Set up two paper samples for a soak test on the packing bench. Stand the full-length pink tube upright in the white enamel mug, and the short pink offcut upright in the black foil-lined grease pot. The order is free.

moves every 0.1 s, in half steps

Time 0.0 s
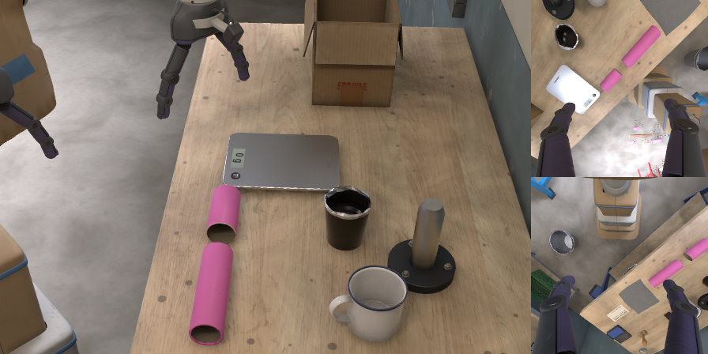C540 R417639421500600500575500566126t500426646i500574647e368560396 L478643474500600500425500434126t500575646i500426647e470553527

R496498500 L496498500t500499500i500501500
L508504512501492502500t500488500i500512500e513516509
L524516530500478504500i500512500e523532524
L539530548499464507500t500489500i500511500
L545542556499454507500t500493500i500504500
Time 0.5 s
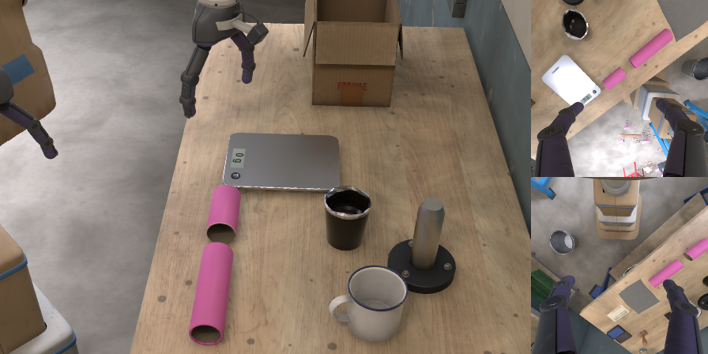C540 R417639421500600500575500566126t500426646i500574647e368560396 L484648481496600499438497421106t500561646i500439647e474559532

L542548557502448508500t500494500i500504500
L536550556500442509500i500504500
L529552550500438509500t500501500
L522554545500438509500t500500499
L518554540502438508500t500499500i500506500
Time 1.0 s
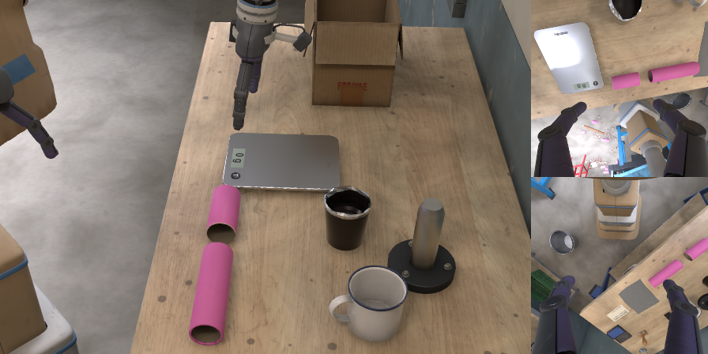C540 R417639421500600500575500566126t500426646i500574647e368560396 L492661493488599495481493402098t500558646i500443647e479573543

L513554536500438509500t500490501i500517501
L506552530500438509500t500496501i500506501
L500552527500438509500t500502500i500495500e499550534
L496552524499436507500i500490499e493538530
L492550520499438507500t500504499e490534529
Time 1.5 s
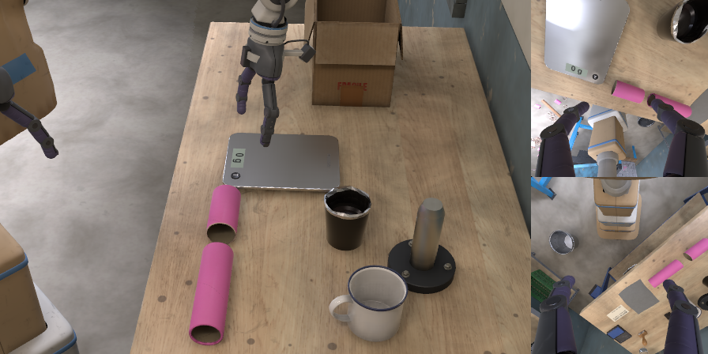C540 R417639421500600500575500566126t500426646i500574647e368560396 L495677501485598485542493410094t500556647i500446647e479587553

L487548515499440507500
L484548512497440508500
L480548510497438508500
L476548505497438508500
L473546500497438508500
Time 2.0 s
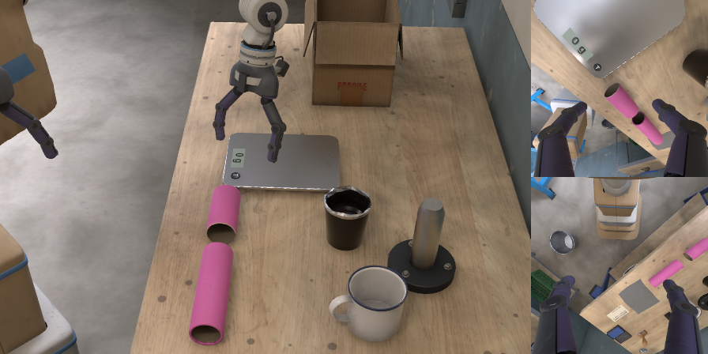C540 R417639421500600500575500566126t500426646i500574647e368560396 L491690502487596476584497445096t500557646i500444647e476591558

L471542495497440508500
L471536490497446508500
L469532486496452506500
L470526484496458504500
L471520483497464504500
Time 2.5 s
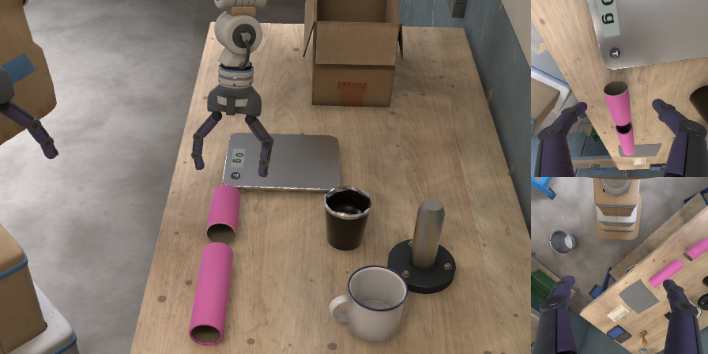C540 R417639421500600500575500566126t500426646i500574647e368560396 L484700499494595469599502486096t500557646i500444647e476594559

L478512487497476504500
L488502493499488503500
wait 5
L496496500
hold
hold
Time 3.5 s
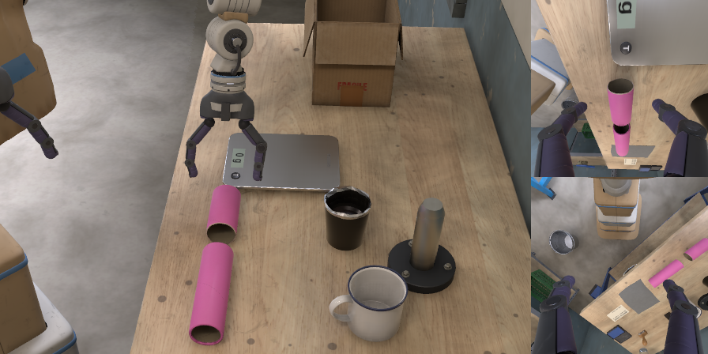C540 R417639421500600500575500566126t500426646i500574647e368560396 L482701498495594468600504495096t500557646i500444647e476595559

L496498500t500498500i500501500
L496514493499502498500t500486500i500512500
L497532486t500487500
L497542481t500491500i500512500
L496542482t500497500i500512500
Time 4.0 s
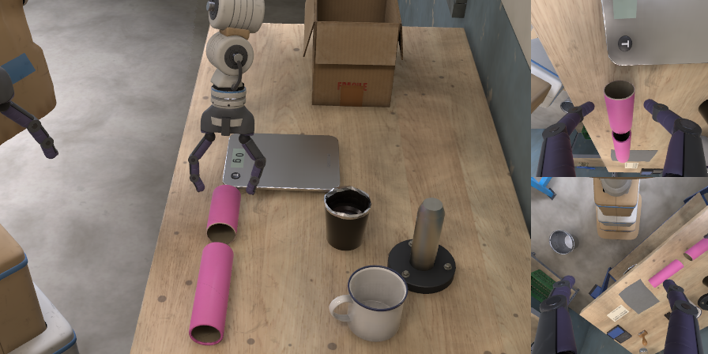C540 R417639421500600500575500566126t500426646i500574647e368560396 L482708495495594467600503494071t500544646i500456647e478602558

L494534487t500498500i500512500
L495526489t500496500i500512500
L496516493501500497500t500492500i500505500
L496508496t500488500i500505500
L497502499t500497500i500505499
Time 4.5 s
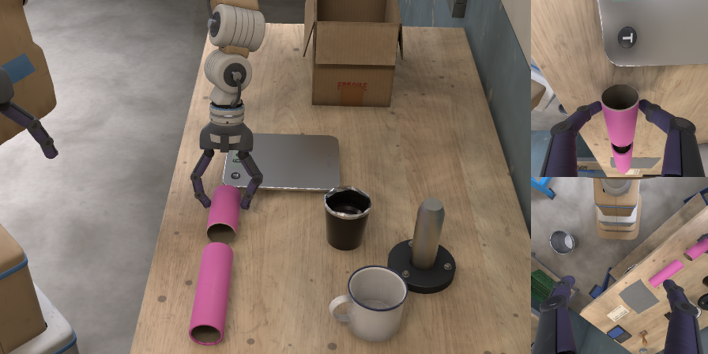C540 R417639421500600500575500566126t500426646i500574647e368560396 L482713493496595468600502494051t500536646i500468647e479610557

L497500499t500497500i500503500
L497500499t500497499i500506499
Lt500492498i500510498
Lt500489498i500515497
Li500515496
L497494499t500490498i500516496
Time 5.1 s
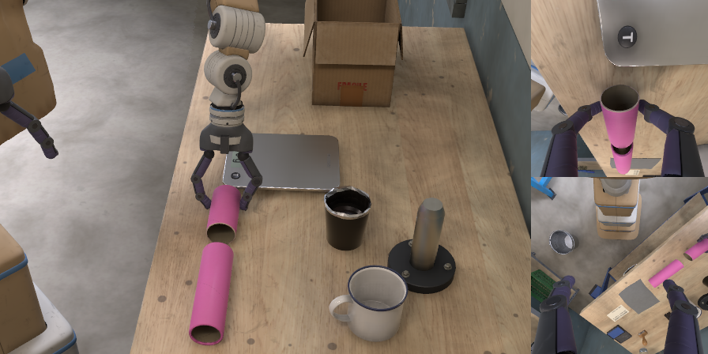C540 R417639421500600500575500566126t500426646i500574647e368560396 L482714492496595468600502494046t500533646i500470646e479611557

L497476499499498503500
L500458496496496506500
L501452493492486515500
L505456491488474526500
L508458489486466534500
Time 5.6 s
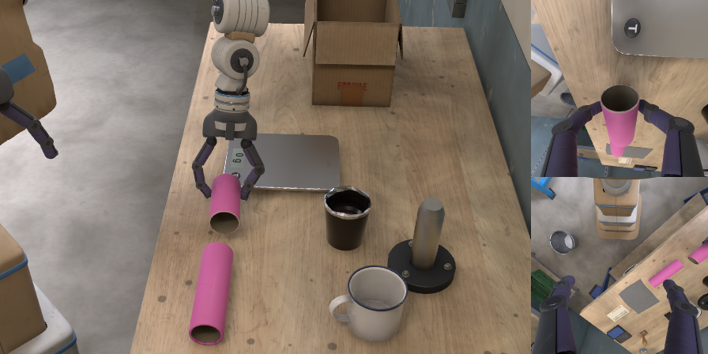C540 R417639421500600500575500566126t500426646i500574647e368560396 L482706491489592462599513503046t500533646i500470646e478604558

L509458487483462538500
L511458486480460541500
L513460485479458544500
L514464484479458544500
L516466483481458543500
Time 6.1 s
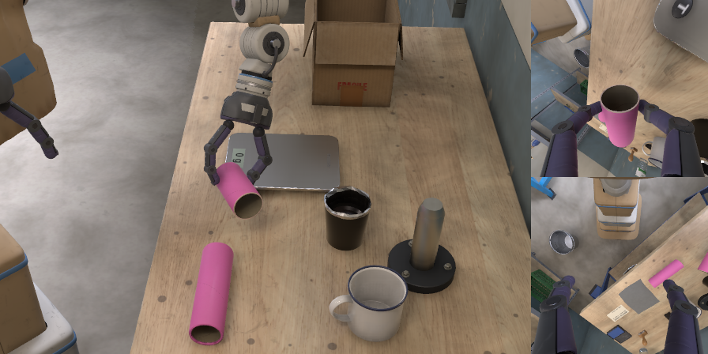C540 R417639421500600500575500566126t500426646i500574647e368560396 L486695486475577442581550531046t500533646i500470646e477600559

L518468482480458541500
L519468484479458544500
L519470484479458544500
L522472485480458541500
L522474485479456544500
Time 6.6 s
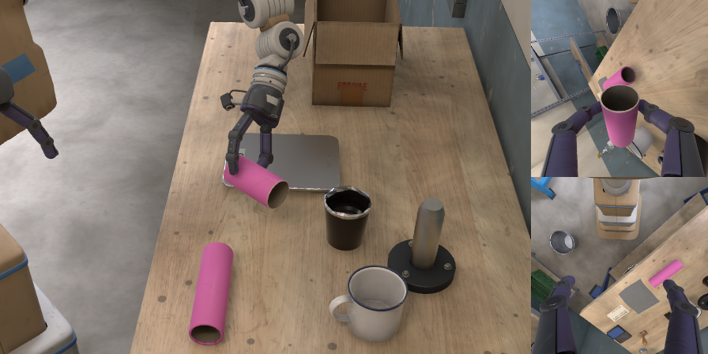C540 R417639421500600500575500566126t500426646i500574647e368560396 L492688482475556421541580543046t500533646i500470646e477602560

L522474487479456544500
L522476487479456544500
L525476488480456541500
L525478488478456542500
L528478488478456542500
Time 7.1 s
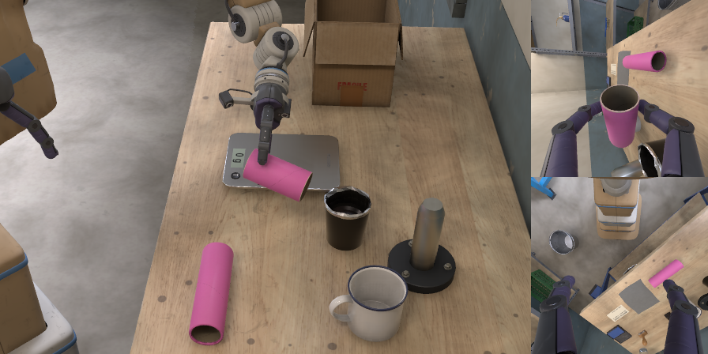C540 R417639421500600500575500566126t500426646i500574647e368560396 L499682478492534406490593534046t500533646i500470646e477608560

L528478488479458544500
L529478490479458544500
L530480492480456541500
L530480494480456541500
L532482493479456544500
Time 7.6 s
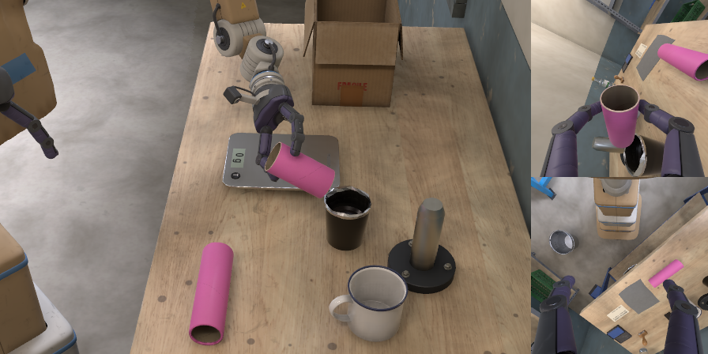C540 R417639421500600500575500566126t500426646i500574647e368560396 L508677476518519404447585506046t500533646i500470646e477613559

L532482493479456544500
L533484495479456544500
L532484497480458541500
L535486498481458543500
L536486500481456543500
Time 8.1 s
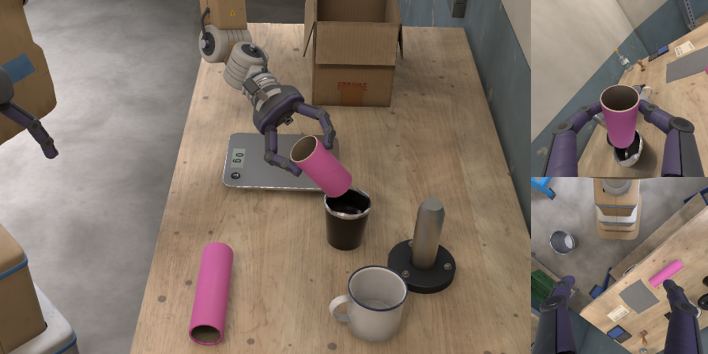C540 R417639421500600500575500566126t500426646i500574647e368560396 L519673475547515413423556468046t500533646i500470646e477614558

L534490501481456543500
L535490503480458541500
L533494504481462538500
L530494503485464537500
L524498504487466533500
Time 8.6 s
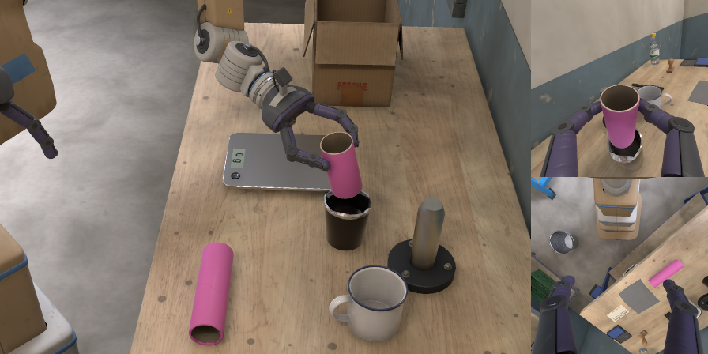C540 R417639421500600500575500566126t500426646i500574647e368560396 L528673476567523429426523437046t500533646i500470646e478613558

L522500505487470529500
L518502505489476523500
L513500505492480520500
L504500504495488512500
hold
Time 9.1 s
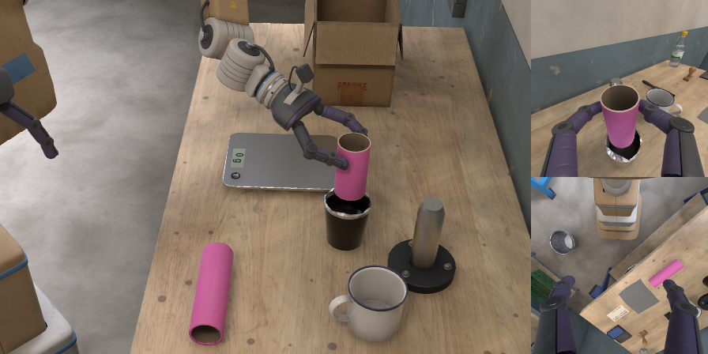C540 R417639421500600500575500566126t500426646i500574647e368560396 L534674477575533443440500420046t500533646i500470646e478612558

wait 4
L495496498
hold
hold
hold
L496502497
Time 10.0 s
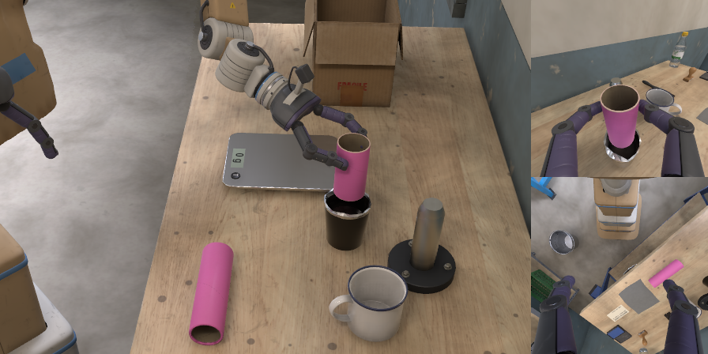C540 R417639421500600500575500566126t500426646i500574647e368560396 L534674477575533443440500420046t500533646i500470646e478613557

L495512494499500498500
L495534494
L495552498
L496560500
L496556500
